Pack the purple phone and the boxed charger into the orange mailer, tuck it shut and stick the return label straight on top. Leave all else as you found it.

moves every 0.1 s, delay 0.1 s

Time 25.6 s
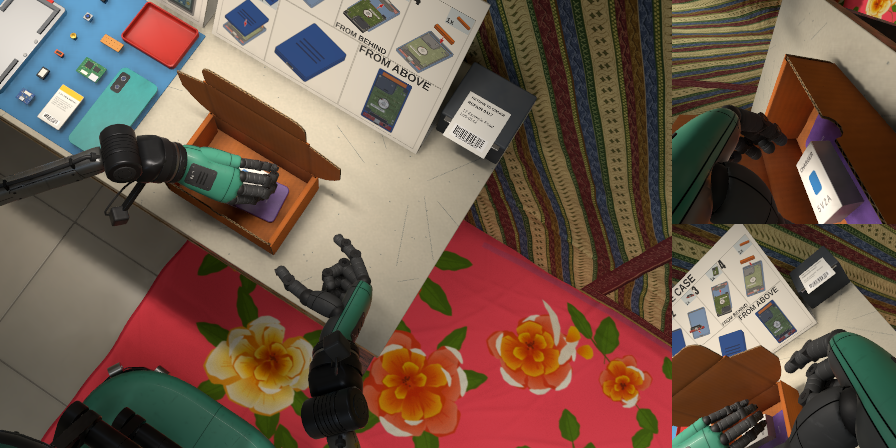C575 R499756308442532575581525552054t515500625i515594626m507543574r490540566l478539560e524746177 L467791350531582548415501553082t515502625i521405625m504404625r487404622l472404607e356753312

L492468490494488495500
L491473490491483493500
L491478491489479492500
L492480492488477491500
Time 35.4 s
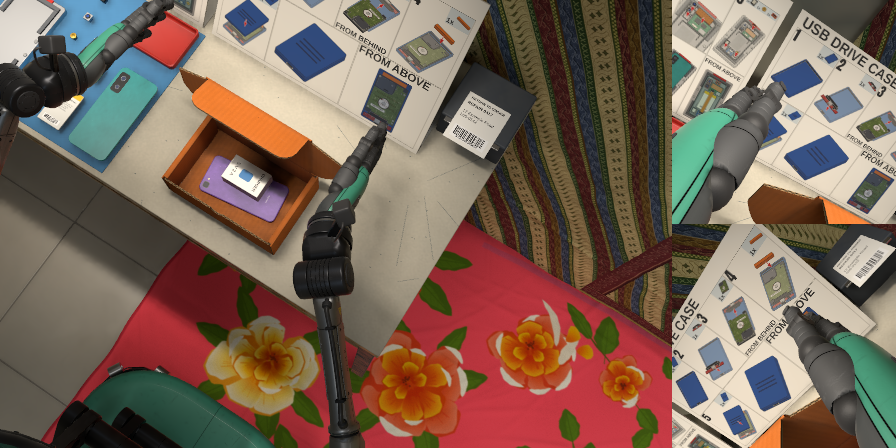C575 R501759352449517584583536543029t555604574i527644597m504654602r482645597l460623585e508762218 L447759381590543489496483402029t556396574i527357596m504347602r483355597l460377585e365772294

L516508497488496485500
L516509495488496486500
L514507495491497489500e508504493
L510505497494498493500e501501497
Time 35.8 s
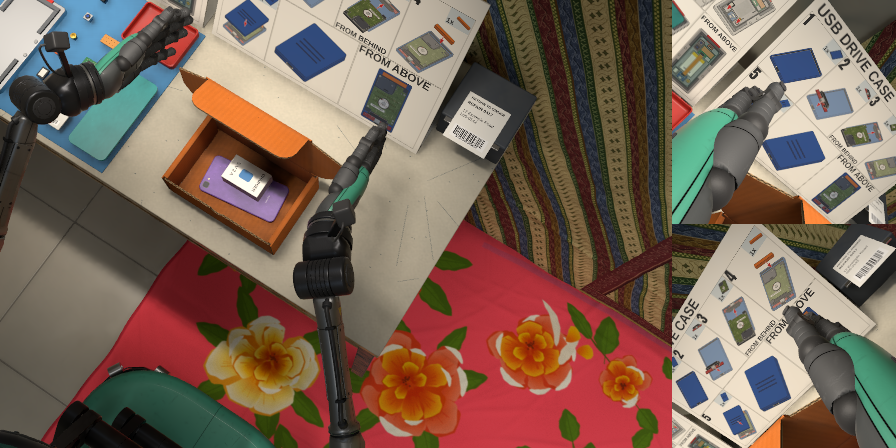C575 R501759352449517584583536543029t555604574i527644597m504654602r482645597l460623585e508762218 L453761380597522488496467406029t556396574i527357596m504347602r483355597l460377585e371774290

L505503499497499497500e499500500
hold
hold
hold
R498501501 L502501498
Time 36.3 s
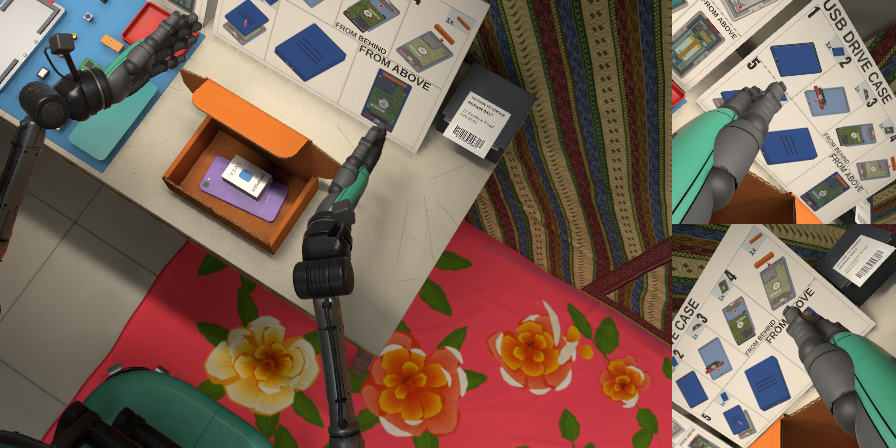C575 R501759352449517584583536543029t555604574i527644597m504654602r482645597l460623585e508762218 L455761379598518489496464407029t556396574i527357596m504347602r483355597l460377585e372775289

R495501503500501501500 L505501496500499500500
R492500505 L509500494e501500499
R490500506 L511500493e498499501
R491500506 L510500494e496498503
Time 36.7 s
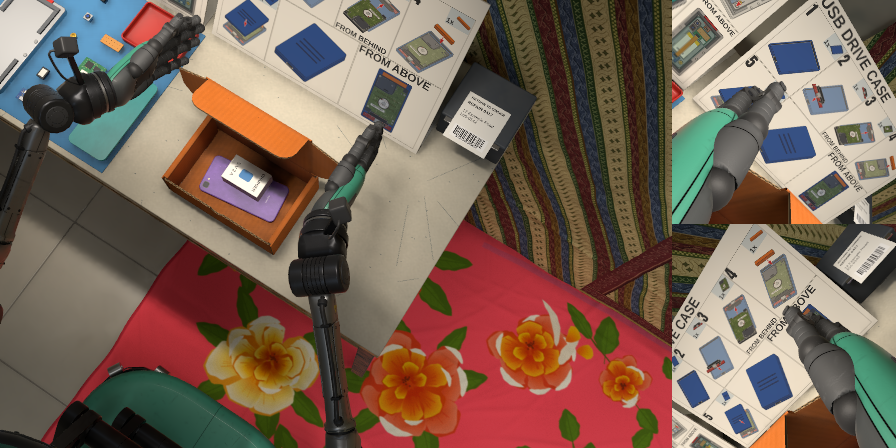C575 R499759353450517585583537542029t555604574i527644597m504654602r482645597l460623585e507763220 L457761378598518489496464407029t556396574i527357596m504347602r483355597l460377585e372775289

R493501505499500500500 L507501496e496499503
R496501503 L503501498e497499503
Rl500501499
hold
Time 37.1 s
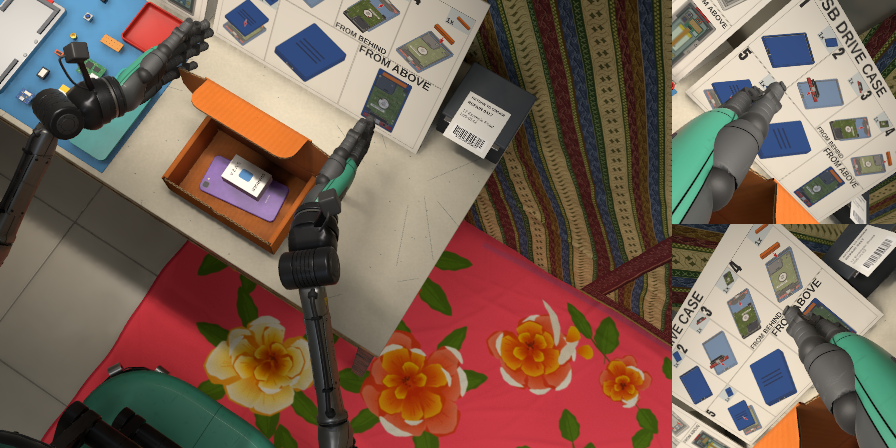C575 R497758355450518585583537542029t555604574i527644597m504654602r482645597l460623585e505763222 L460761376598518489497464407029t556396574i527357596m504347602r483355597l460377585e371775289

Rl500501499
Rl500499500 L500501500
R499501500l500499501 L500501499
R497501499501500500500 L500501497
R495501498502500499500 L501502495501500499500
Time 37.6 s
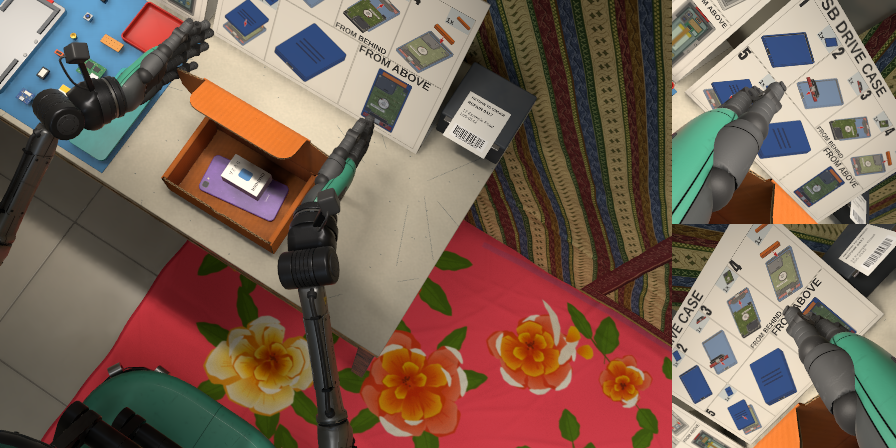C575 R496758355450518585583537542029t555604574i527644597m504654602r482645597l460623585e505763222 L460761376598518489497464407029t556396574i527357596m504347602r483355597l460377585e371775289

R493502498503500499500l500499501 L501503493502500499500
R491502498503500499500l500499501e497503497 L501503490502500498500
R489503497503500499500 L502503489502500498500
R487503497503500499500l500498502 L503503488502500497500
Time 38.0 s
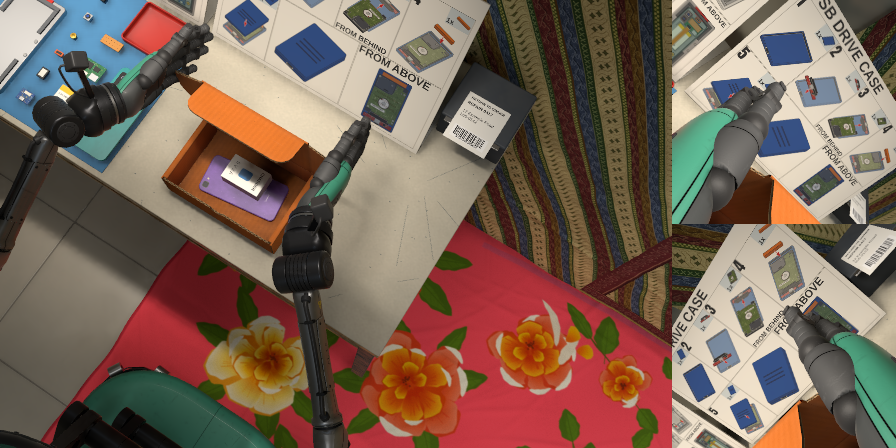C575 R495759354450516585584534542029t555604574i527644597m504654602r482645597l460624583e504764221 L460761374598517490497466406029t556396574i527357596m504347602r483355597l460376584e370776287

R486503497504500499500 L504504487502501497500
R486503497l499497503 L503504486502501497500l500503504
R485503496503499501500l499496505 L503504485
R486503497l499495506 L503504486499501497500
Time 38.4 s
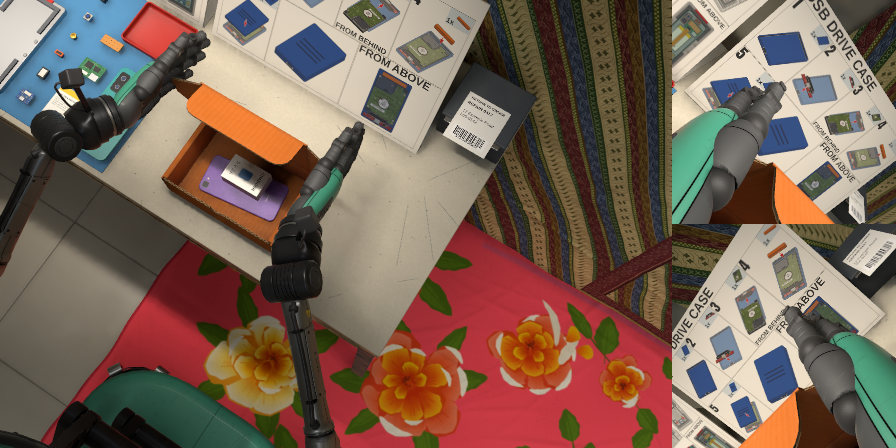C575 R492759352451516586586529543029t555604574i527644597m504654602r483646596l461625582e502767218 L459762370598517491496471404029t556396574i527357596m504347602r483355597l460374582e368777283

R488503497r499499502l499495506 L504504489r499501500l499505505
R493503499l499497504 L503504494l499504504
Rr500499501l499497503 Ll498503504
Rr500501499l499499502 Lr500499500
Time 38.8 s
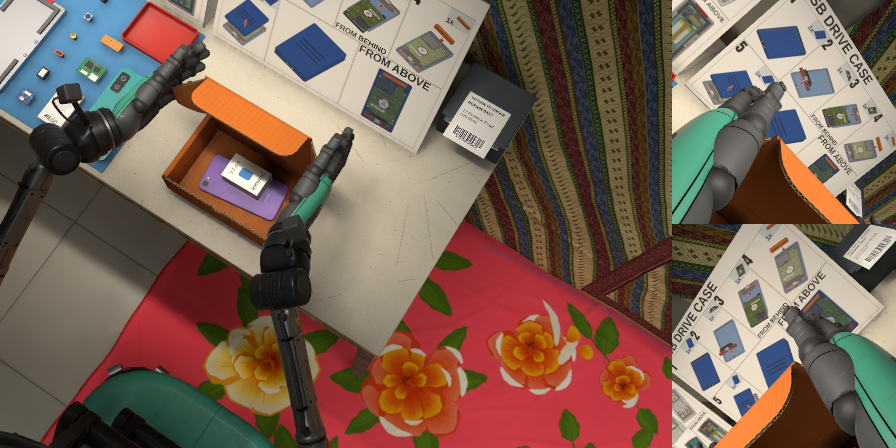C575 R488760350451516586585529543029t555604574i527644597m504654602r482645597l460621586e501768217 L459762366598516491496471404029t556396574i527357596m504347602r482356598l461378586e367779280

Rl499499501
Rr500500499l499500500 Ll500505504
Rl500496504 Ll500501500
Rl499501498
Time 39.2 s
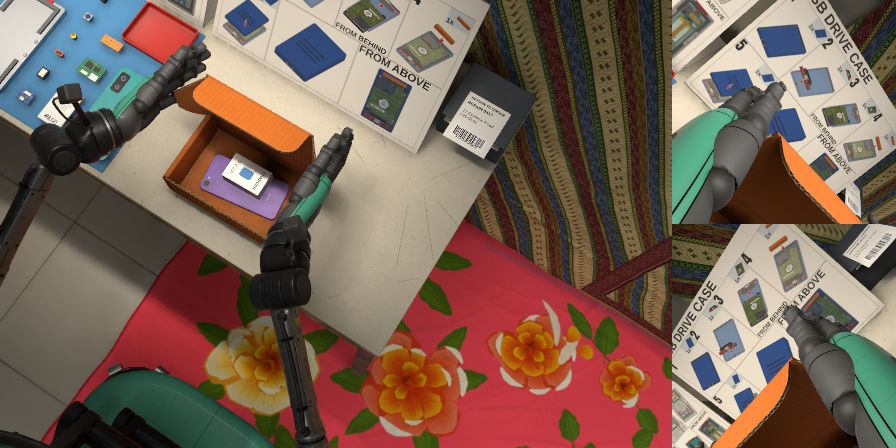C575 R488760350451515586585530544029t555604574i527644597m504654602r482646597l460620588e500769217 L459762366598515491495471404029t556396574i527357596m504347602r482355597l460380588e367779280

R498501501501500501500 Ll500499499
Rl499504494 Ll500499499
Rl500504495 Ll500499499
Rl500503495 L501501499
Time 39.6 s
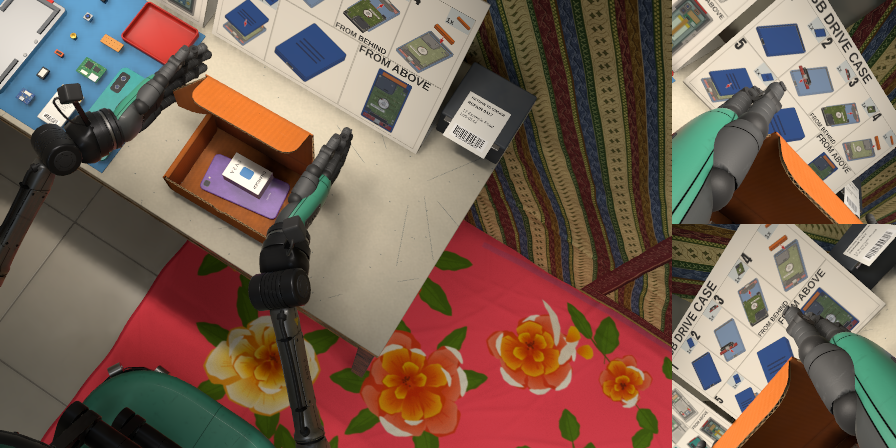C575 R488760350451514586585530544029t555604574i527644597m504654602r482645597l460620589e500769217 L460762366598515490495471405029t556396574i527357596m504347602r482355598l460379587e367779280

R496501499499500501500l500503495 L500501495499500500500
R492499497498500502500l500502495 L500500491497500501500
R485497497497500503500l500502495 L503498486496500502500e495501499
R482497499497499502500 L506497483496500502500e492499502
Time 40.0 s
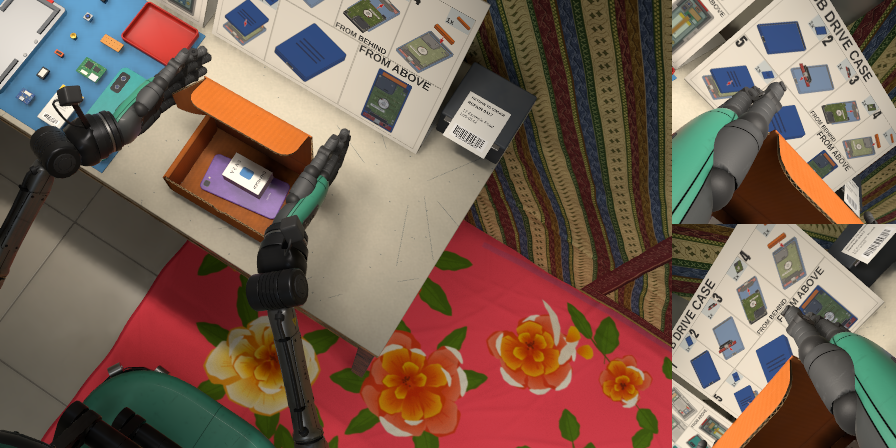C575 R486760350451515586585531543029t555604574i527644597m504654602r482645597l460623586e500769217 L460762364598515490495469405029t556396574i527357596m504347602r482355598l460378585e367779279

R481499502497499500500l500500498 L510499483499501503500e495499502
R482501504498499498500r500499502 L512501486501501503500e501500500
R486503505499499498500 L511504489502502502500
R490504504499498498500r501499501l500499502 L508504493502501501500l501501501
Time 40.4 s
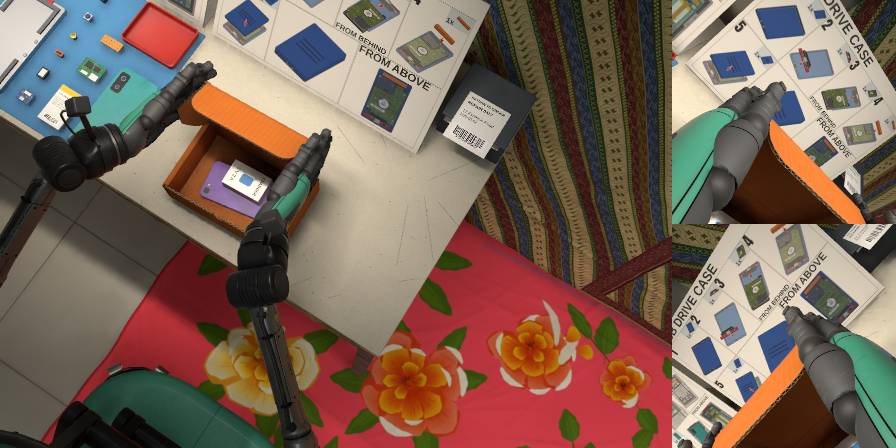C575 R480759350450518585584533543029t555604574i527644597m504654602r482645597l460624580e497770219 L463762358598519489496467406029t556396574i527357596m504347602r482355598l460378585e365779279

R493503503i500498502r500499501l500498503 L505503496501501501500l501501502
R494503502500499500500i500498502l500498504 Ll500502502
Ri500498501l500497505 Ll500502503
R496502501i500500499r500498503 Ll500504505
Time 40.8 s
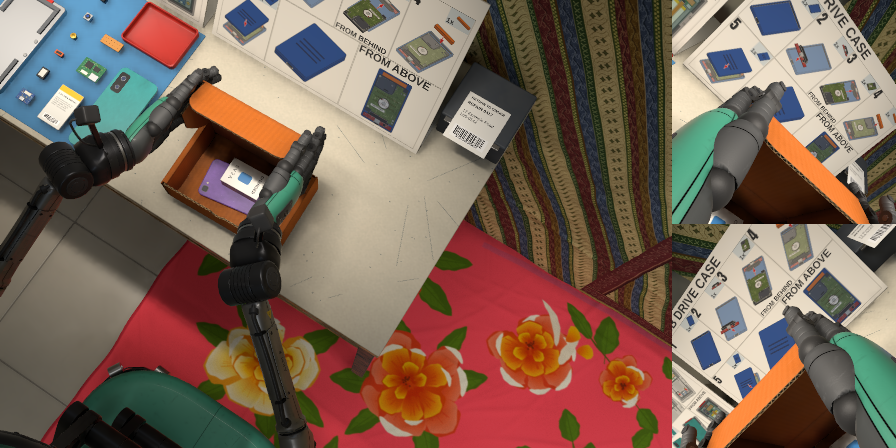C575 R478760351450521584585531543029t555604574i527644597m504654602r483646596l460625580e497770221 L464763357597522489497469405029t556396574i527357596m504347602r482354596l460374582e365779278

Ri499500500l499497505 Ll500503504
Rr500497504l499497505 Lr500502501l501505506
Ri500500501 Ll501505506
Ri500499501l500495506 Ll501506507
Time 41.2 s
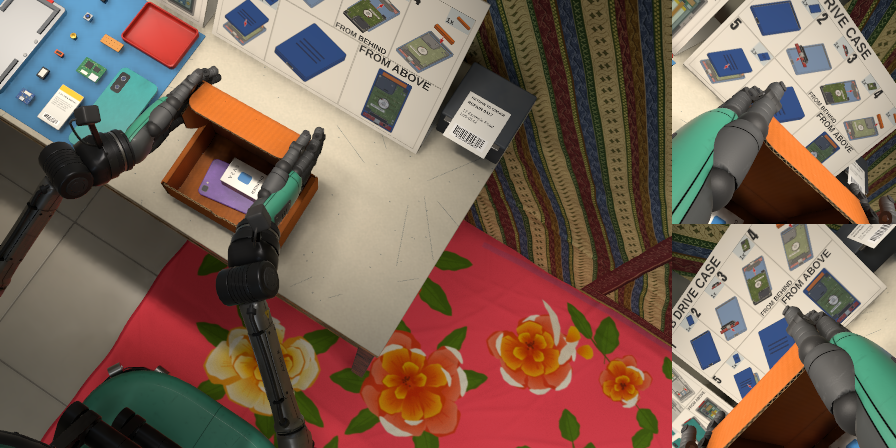C575 R477760351450521584585531542030t555604574i527644596m504654601r483647595l460626582e496770221 L464763357597522490497469405029t556396574i527357596m504347602r482354596l460375582e365779278

Rr500496504l500494507 Lr501502502l501506507
Ll501506507
hold
Ll501505506
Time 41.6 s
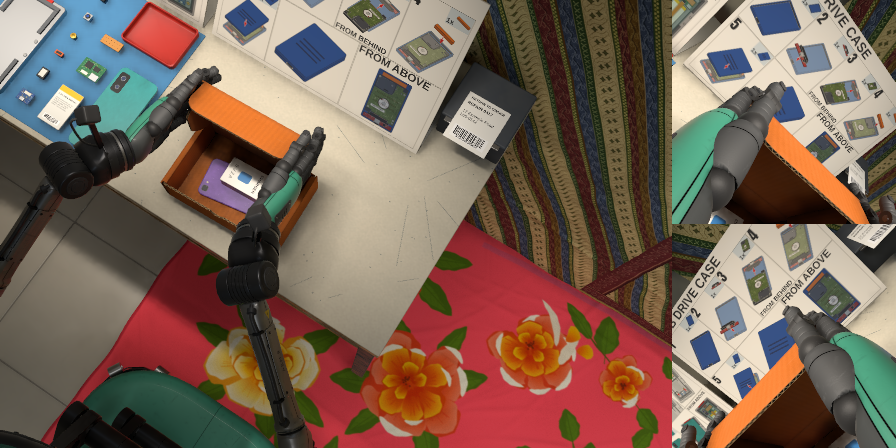C575 R477760351450521584585531542029t555604574i527643597m504654602r483645597l460623585e496770221 L464763357597522490497469405029t556396574i527357596m504347602r483356598l460377584e365779278

Lr500501502
Ri500499501r499497504l500497503
Ll500504504
Lr500500501l500504504
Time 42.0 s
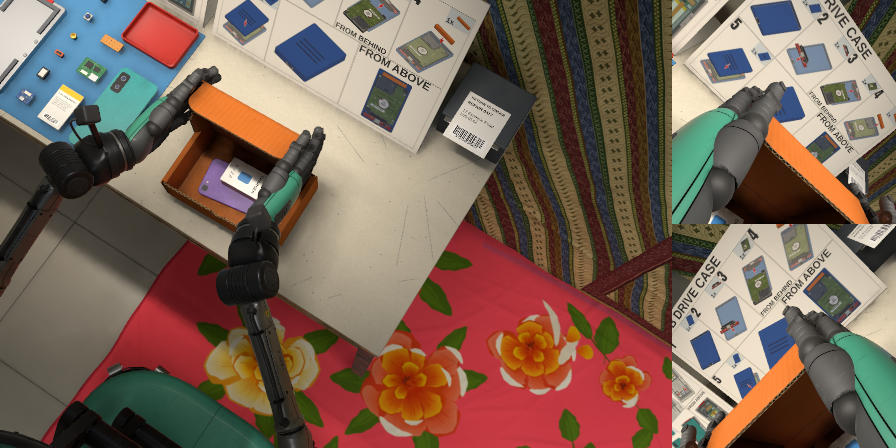C575 R477760351450521584585531542029t555604574i527643597m504654602r483645597l460622586e496770221 L464763357597522490497469405029t556396574i527357596m504347602r483356598l460378586e365779278

Ri500499501
Rr499497503 Lr500500501
R496502502501498502500r499496504 L503502497r500501501
R495502502501497502500i500500501r499497503 L504502496499499498500
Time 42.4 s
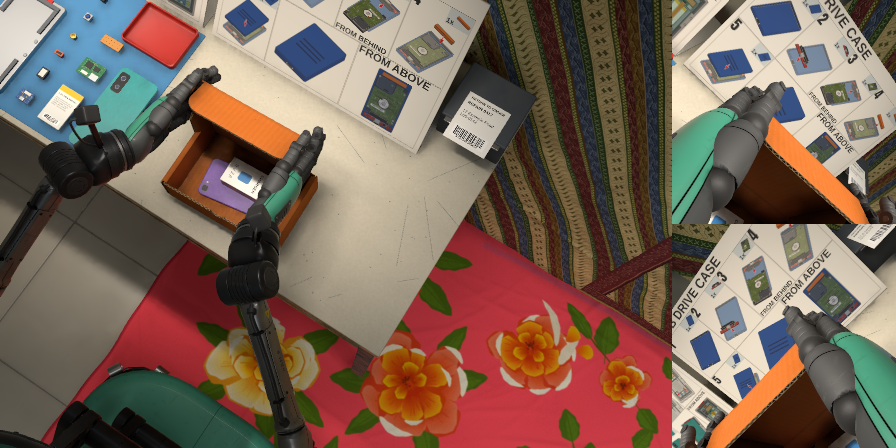C575 R478760351450521584585531542029t555604574i527642598m504654602r482646597l460622586e496770221 L464763357597522490497469405029t556396574i527357596m504347602r482353596l460378586e365779278

R493504501501496501500r500496504l500498502 L504504493500499498500r500502502l501503503
R491505499502496501500i500500501e504499498 L503505490500499497500e495502492
R489507496504496500500i500499501 L501508487502501496500e488502491
R488509493507496499500i500499501r499496505 L499509486504502495500l500503503
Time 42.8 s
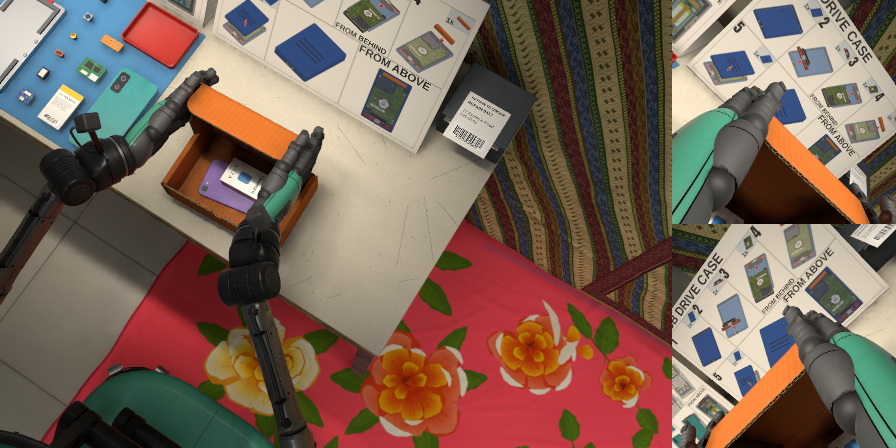C575 R477761350449521583585530544030t555604574i527645595m504654602r483645596l460623585e497769220 L464763356597522493500471404029t556396574i527357596m504347602r483353595l461378586e365780276

R486511490509496498500i500498503r499495506 L497511484506503493500r498503503
R485512490510497497500i500497504r498496505 L497512483507503492500r497504503l499503502
R485513490511497496500i499497504 L496514483508503492500r496504503
R486514490511496496500i499497503r497495505 L497515484509503492500r496505503l498503502
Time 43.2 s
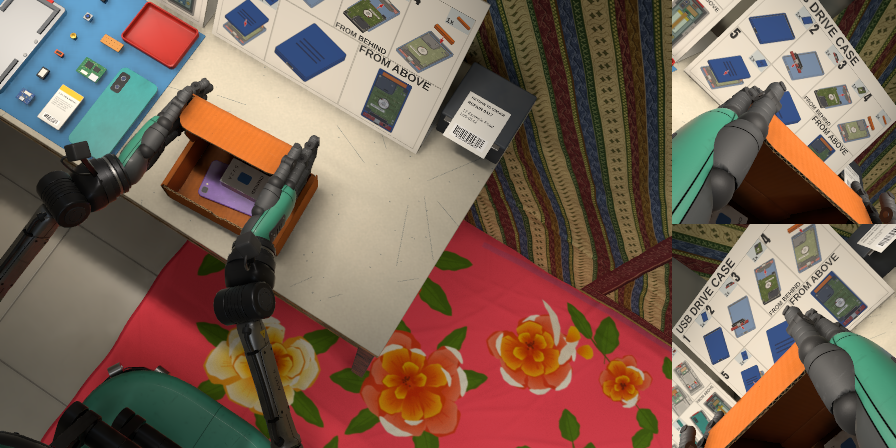C575 R474763346449516584586519548031t555604574i528646594m504654602r484646597l461623585e495773214 L461766351598517495498482402029t556396574i527357596m504347602r485353595l461378586e358781270

R486515489512496496500 L497516484509503492500r495504503l499502502
R487516489512496496500r497494506 L496516485509504491500i499501501r496503501l499501502
R487517489510494495500i499496504 L494517485509506493500i499501502l499501502
R488517488507491494500i499496504m500499501 L493517486508508497500r497503503l499502503
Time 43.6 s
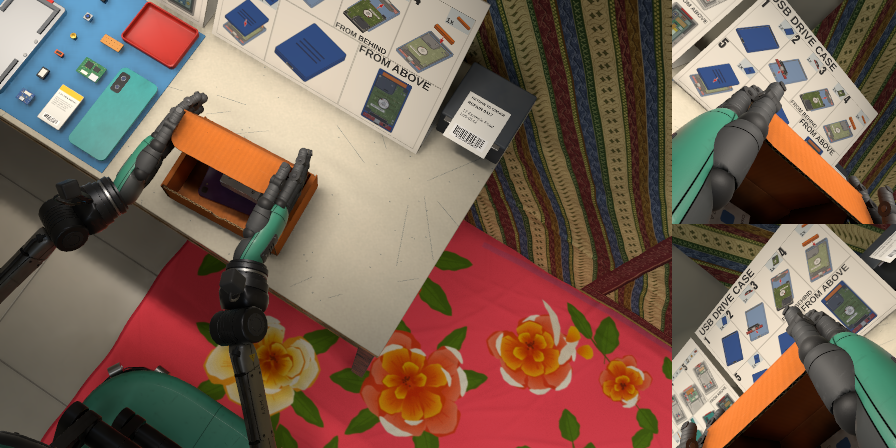C575 R471767341449509585586503551030t555604574i527645595m504654601r483646596l460623585e485779205 L459770346599509495495498400030t556396574i527356595m504346601r482354595l460377585e348780267

R490516488503488493500i499496504r497494507 L493516488507511501500i500501502r498504504l499503503
R492516488499486492500i500497503 L493515489506514505500m500501502r498504505
R492515488495484491500i500498503r497493508 L492515490505515510500i500503504
R492515488492484491500m500499501 L492515490505514513500m501502503r499504506
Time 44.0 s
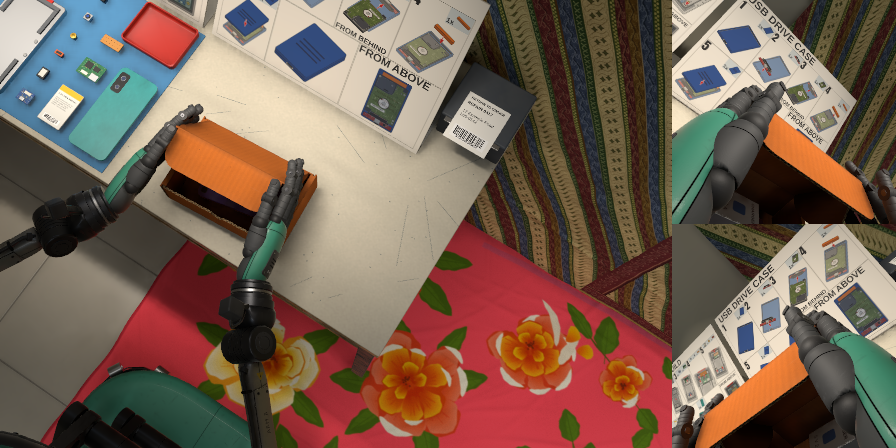C575 R469772335441512580579489560029t555604574i526643596m504654601r483646596l460622585e489779199 L454775341598511485484511402031t556396574i526354594m504345600r481354594l460378586e332767282

R492514489489486490500m500499502r497492508l501499502e560461507 L493514490504512515500i500503504m500502502r499505506
R491515491487489489500i500496504e553459513 L495514490504510517500
R491515494486493488500i500499502r499491509e543461517 L499514489503506518500
R491516495485497488500i500502498m501500500r500493508l501497503e531466519 L502513489503502519500m500501501r499503503l502501501
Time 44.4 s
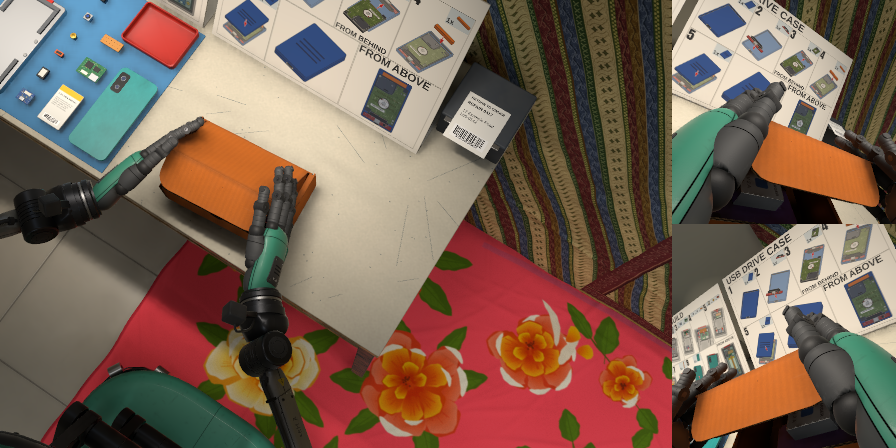C575 R468777330434531569568487572028t555604574i526641599m504653602r480645597l460622586e509767200 L450780338591532474469513406029t556396574i526357598m504346602r481355596l459379587e324753293

R491515497485500489500r501493508l501497503 L503513490504499518500i500499499
R491515499486503489500m500500499 L504513492504496517500i500499498r500502503
R493514500488504490500r501496505l501500500 L504512495503495514500r501502503l502499500
R494511500491503493500i500501499r500498502l501501499 L503509497502495511500r501502503
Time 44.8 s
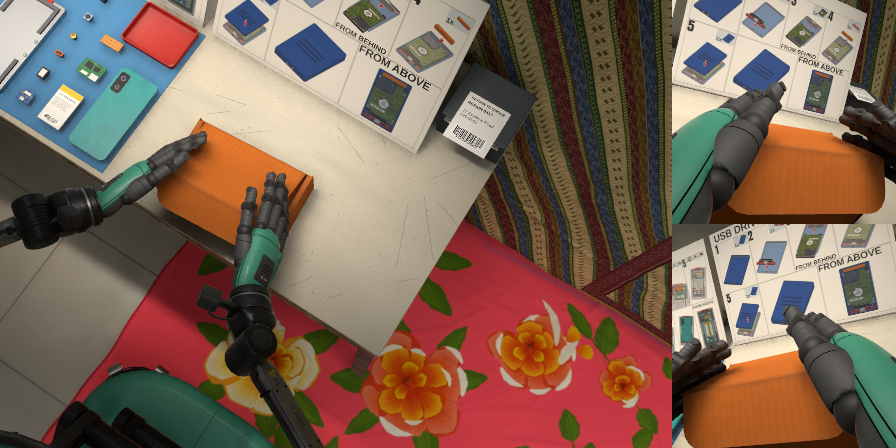C575 R465783329442553562568490573029t555604574i526643598m505653602r482641602l460619589e516758207 L450786335581554478467510406029t556396574i527357598m504347602r481356597l459379587e327762285

R497507500495502496500r499499500l501501498 L502506499502497507500m500500499r501503504l502499500
Rl500503496 L501504500501499503500r500504505l501500500
R499503500499500500500r499501498l499503497 L500502500r500503503l500499499
Rr498501497 Lm500499500r499502502
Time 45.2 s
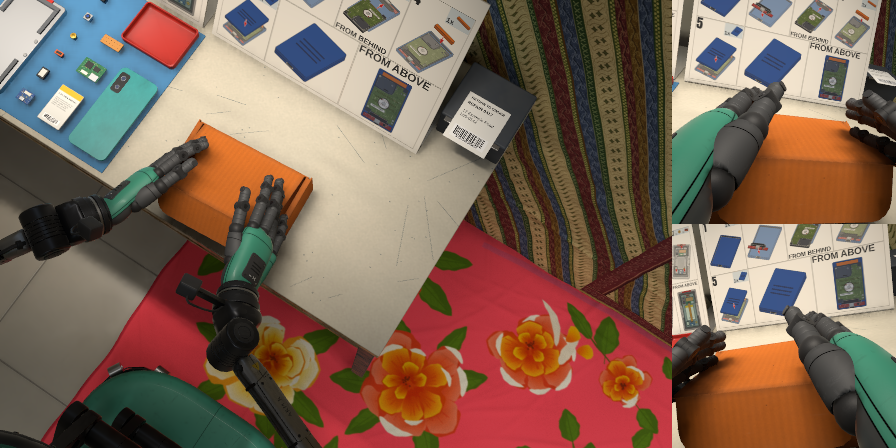C575 R464786329449562559570490571029t555604574i527644597m504653602r483639604l461621587e516758210 L451789334576563483471510405029t556396574i527357597m504347602r483357599l461378586e331767281

Rr498502496 Lr499501501
R501501500r498502496 L500501500r499500501l499500500
R502500500r498502495 L499499501r499500500
R504498500r498502494 L497497503
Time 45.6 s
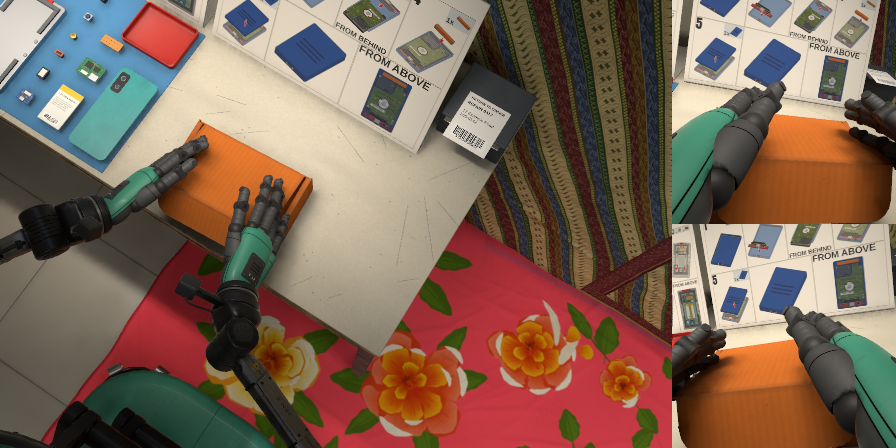C575 R464786329449562559570490571029t555604574i527644597m504653602r483640603l460623585e516757210 L451788334576563483471510405029t556396574i527357597m504346602r483357600l461377585e331767281

R507494499r499502494 L495493506r499500500
R511490498500500500500r500502497 L492489509r499498497
R515485496r501501501 L488483512500500501500r499497496
R517480496500499498500e517480496 L486478517500502502500r499498496
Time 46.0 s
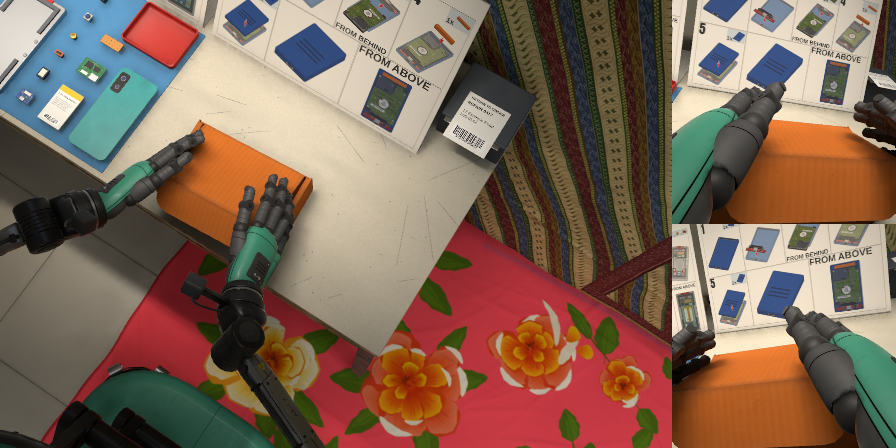C575 R467783328448562559570491571029t555604574i527644597m504653602r481643597l460623585e517756210 L449786336576563483471510405029t556396574i527357597m504346602r483358601l460377585e329764283

R519473497499497494500 L488473523500504505500
R520469497498495490500r500502499 L493471528501508508500
R517466497498493485500 L501474528500512512500r500497496
R509468495498490481500 L508480525499517514500r500497496
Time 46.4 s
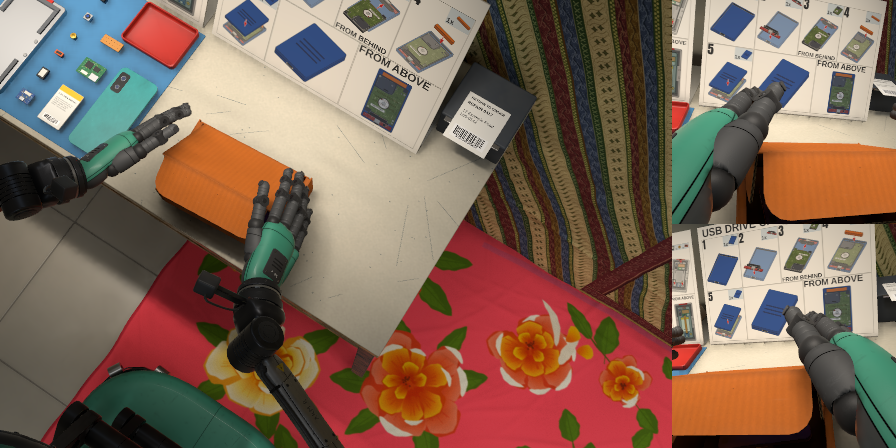C575 R474773327451566557567487573029t555604574i527644597m504653602r482644599l460623585e524747208 L444775345571567479465508407029t556396574i527357597m504346602r482358602l460377585e325754294

R498473490497487478500 L516488517498522513500
R488480483496486477500 L521496508497526511500
R479486477497485477500e508476503 L523503502497527509500
R472493471497483478500 L520509499498527508500
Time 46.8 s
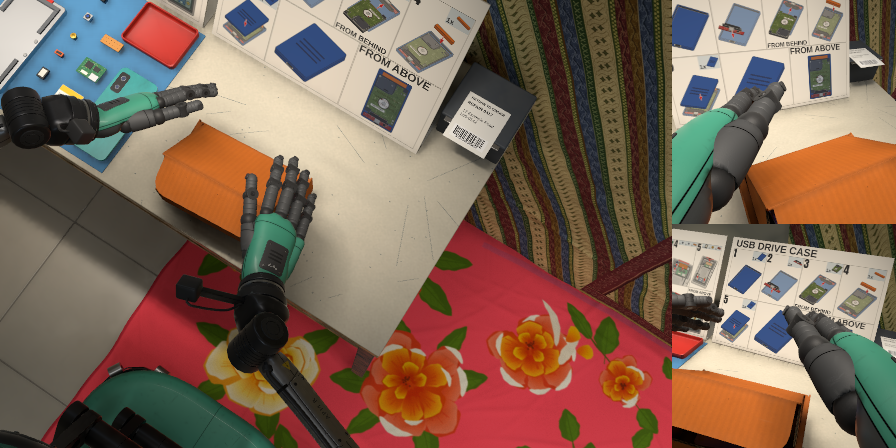C575 R475762322464581547548473583029t555604574i526644597m504653602r482645597l460623585e529736209 L449770351549577460439497421029t556396574i527357597m504346602r482358602l460377585e338748308

R470501468497482479500 L515518496498527509500
R472512467496483480500 L510525493498525509500
R476525469494483481500 L506527492498521508500
R480534473493484482500e499499506 L503526492498516507500
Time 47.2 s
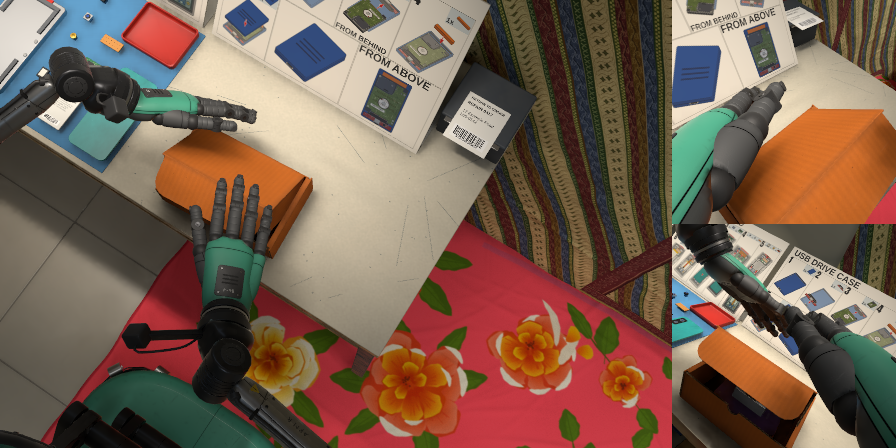C575 R464762310480591537519466592029t555604574i526644597m504653602r482645597l460623585e531731210 L454776349521579443415485449029t556396574i527357597m504346602r482358602l460377585e356748315

R484539478492487485500e498501508 L501520493499510506500
R488536483493490489500e497504508 L499513495500506504500
R492528489495493493500e497504505 L499506498
R495519494497496496500
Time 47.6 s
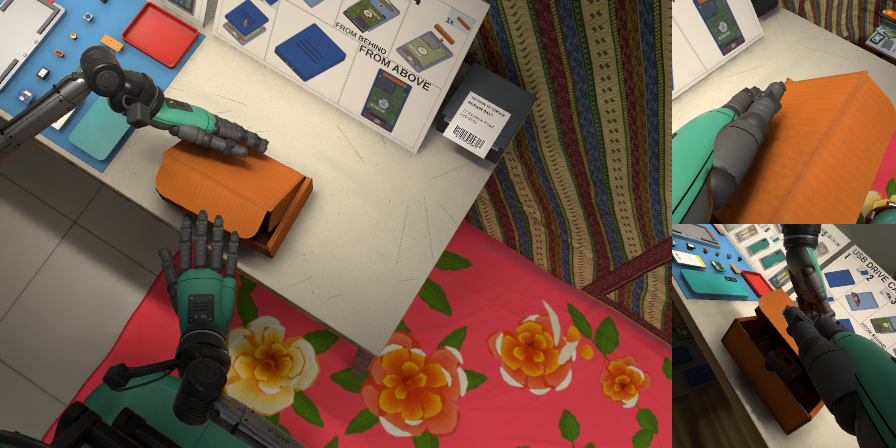C575 R458776300495597526495474596029t555604574i526644597m504653602r482645597l460623585e530732212 L454784346505579439409477464029t556396574i527357597m504346602r482358602l460377585e364748316

R498509498
hold
hold
R501501501 L500505499501500499500
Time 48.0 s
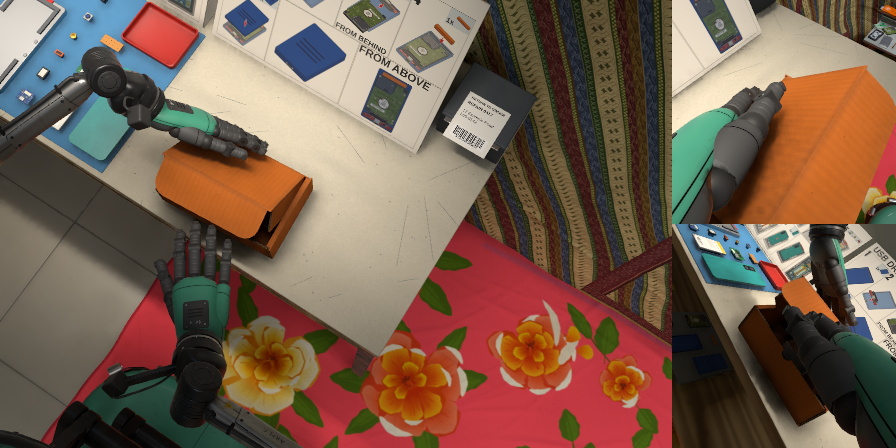C575 R457781299497597523490477597029t555604574i526644597m504653602r482645597l460623585e529733213 L454784346504579439409477464029t556396574i527357597m504346602r482358602l460377585e364748316

R503502502500499500500 L500511499503500498500
R505503505 L499517499506499496500
R506503506 L499521499508499495500
R506504508500499500500 L499521498509499495500
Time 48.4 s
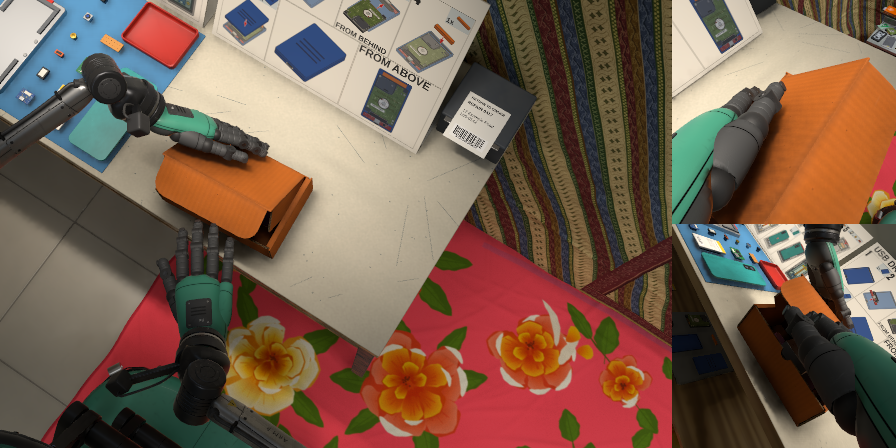C575 R458781300497597523489477597029t555604574i526644597m504653602r482645597l460623585e529733213 L454788346507581442409481463029t556396574i527357597m504346602r482358602l460377585e362750315

R506506508 L499519498508500496500
R505508508 L499515498506500497500r500497496
R504509508 L499513498505500498500r499498496
R503510507 L499510497504500498500r498498497
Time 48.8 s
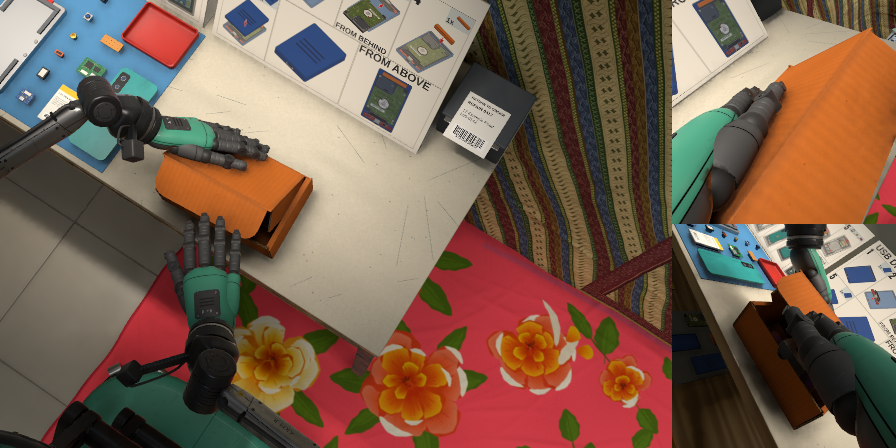C575 R460783303497597523489477597029t555604574i526644597m504653602r482645597l460623585e529733213 L454794346513587452408492461029t556396574i527357597m504346602r484356599l460377585e358753312

R503512506 L499509497503500499500i500500501r498499497
R502514504 L499508498503501499500i500501501r498499497
R502515503 L498508498503501499500i500501501r499499497
R502515503r500499501 L498508498503500499500t499500500i500501500r499499497
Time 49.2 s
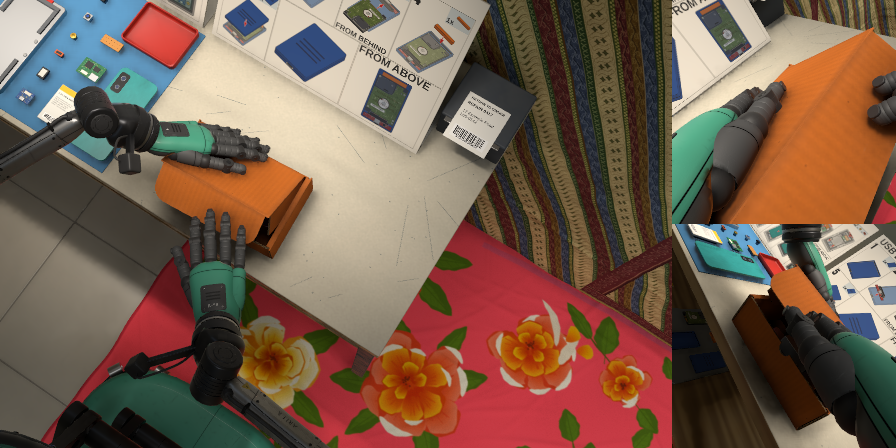C575 R461787305497597522489477597029t555604574i526644597m504653602r482645597l460623585e528735214 L454796346516589458408497461030t556396574i527356596m504346602r483355598l460377585e355755310

R503515505 L499508498504500498500i500501501r499500497
R502516505r499499500e498502504 L499509498505500498500r499499496
R502516504 L499510498507500497500i500501502m500501500l501502502
R501516502 L499511498508500496500t499500500r501500501
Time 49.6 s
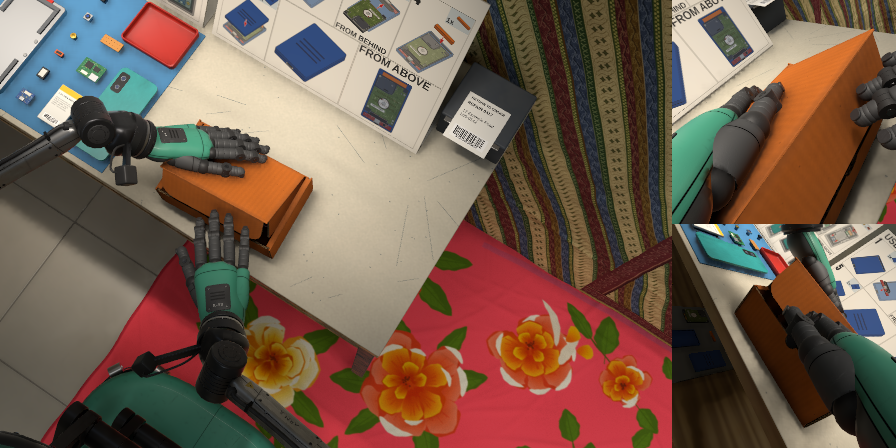C575 R462793306497597523489476597029t555604574i526644597m504653602r483645597l460623585e527737214 L454798346519591464408504460030t554396574i527356596m504346601r482355596l460377585e353756309

R500515500 L499512499510500495500r501502503l500501501
R499514499r497499501 L499512499510501495500t501500500i500502503r501502504l500499499
R498512497r497499501 L499512499509501495500r500501501l500499498
R496508491r497499502 L499511499508500496500i501501502m501502502l500499498
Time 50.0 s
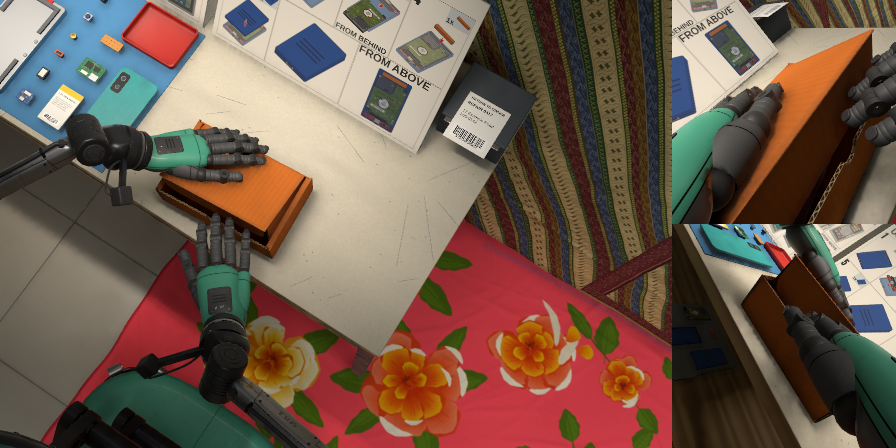C575 R462798306497597524488476596029t555604574i526644597m504653602r484644597l460623585e526739214 L454802346526594476409515462030t554396574i527355596m504346600r482356597l460377585e349758306

R494504485r497499501 L500510499508500496500i501503503
R497498481499500500500r497500500 L500511500510500496500l500501500
R502495478499498500500r500501499 L500514501513500494500i501502502m501502502l500501501
R511493479499497500500 L500516501514500493500m501499500
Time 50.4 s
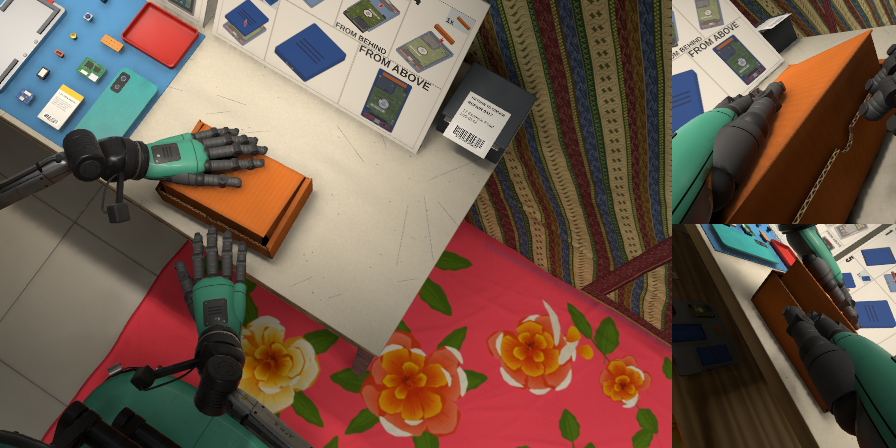C575 R460799301497597523488477597029t555604574i526644597m504653602r481643599l460623585e527741211 L455804347532594488410526464029t555396574i526357598m504347601r482356597l460377584e346760303

R517493482500496500500r501501499 L501516502515500493500l500500501
R521493486500496500500e511479476 L501514503514500494500i501501500m500500501
R523494489500496500500r501500500e510478478 L501512503513500495500i501501500
R520495492499497501500 L501511502510501496500i501500499
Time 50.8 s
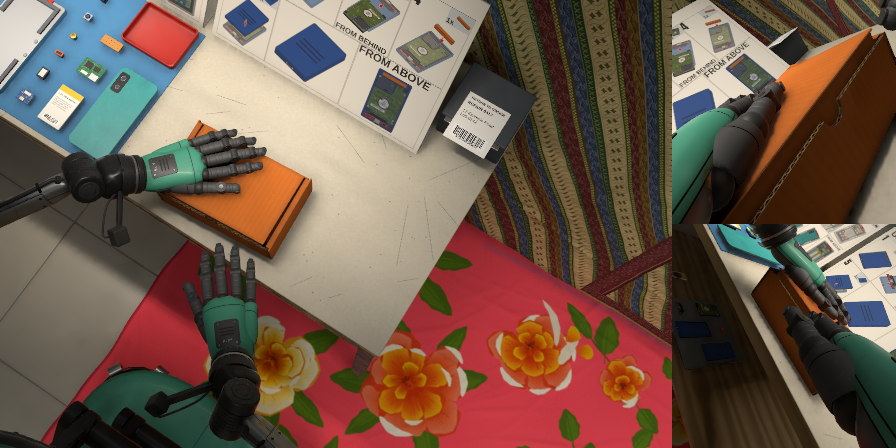C575 R466796294496597523484477596029t555604574i526644597m504653602r482645598l460623585e531735201 L456808349542590506414542470029t555396574i527357598m505346601r482356597l460377585e343763298

R515497494499498501500 L500509501507501497500t501501500i500500499
R508498498 L500507501i501500498
L500506500501500500500i501499497
R500501500 Lt502501500i501498496
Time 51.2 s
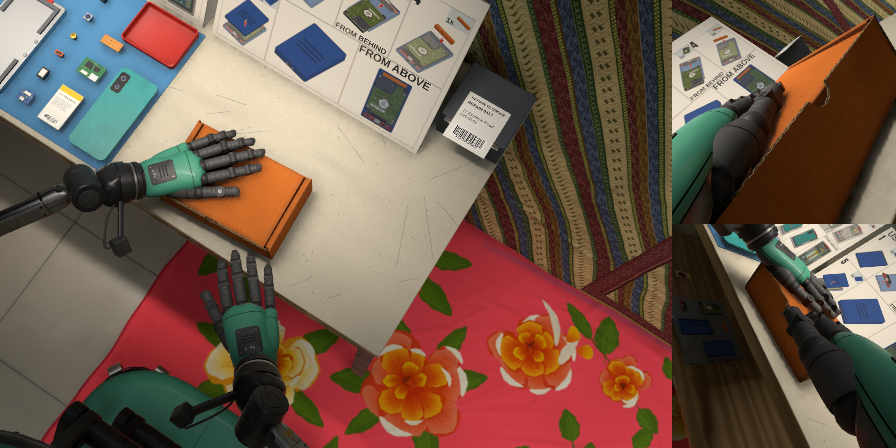C575 R473794291495597522481477595029t555604574i526644597m504653602r482645598l460623585e533730195 L456810350547587515416549475029t555396574i527358599m505347602r482356597l460377585e343764297

Lt503501500i501497494
Li501496493
Rt504498501i500498502 Lt503501500i500496492
Rt519481511i499490510m500494506r500492508l500498501 Li500497496
Rt521452530i499480518m501480516r502452523l502478515 Lt500500501i499500499
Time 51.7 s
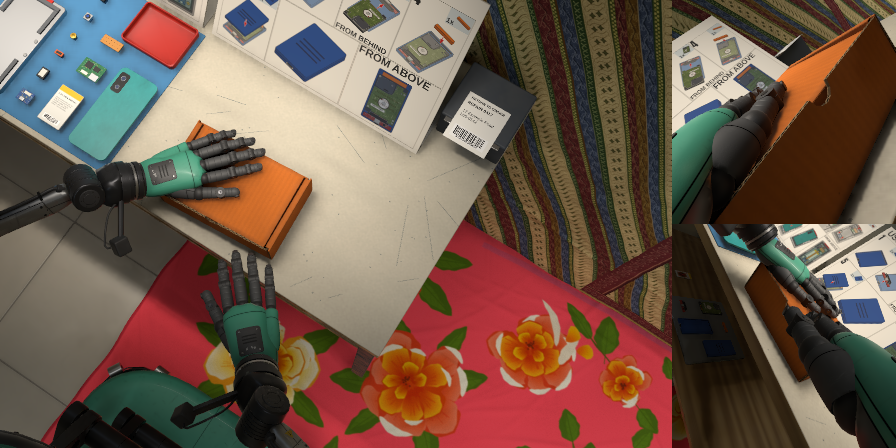C575 R473794291495597522481477595029t556604574i526643597m504653602r482645598l460623585e533730195 L456810350547587515416549475031t557397574i528355595m505347602r482356597l460377585e343764297

Rt500424544i498473522m502464521r506409505l511438513 Li499503504
Rt457410540i498474517m502463516r507409465l517422484
Rt442428522m501475508r505445447l515441463 Lt498499500
Rt457460506i499490505m500487502r502485461l510477465 Lt499500500
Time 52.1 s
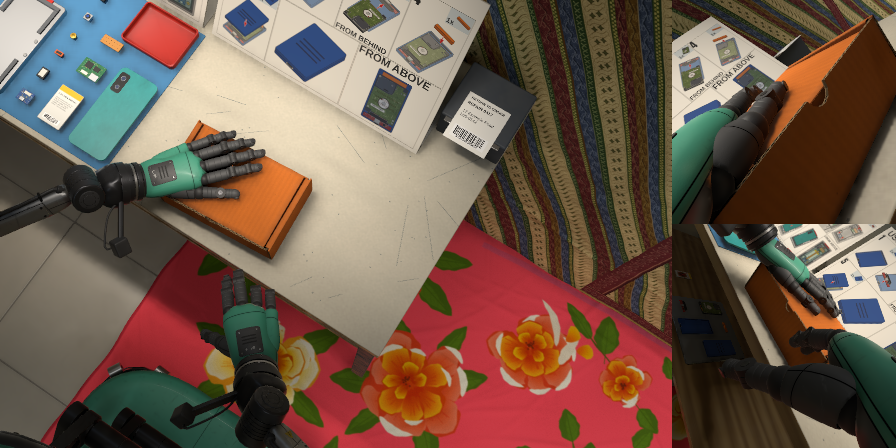C575 R472794291495597522481477595071t563532619i524616619m506619623r488555605l468561599e533730195 L456810350546587515416549475030t558397575i527356596m505347602r482356597l460377585e343764297

Rt482480497l505498482
Rt491492497m500498500l502500494 Lt499500500
R501500501t494505500i500490502m500494500l501501496 L500503500t499500500
R504497503501501499500t495513500i500488501m500489500 L500500499t499499500
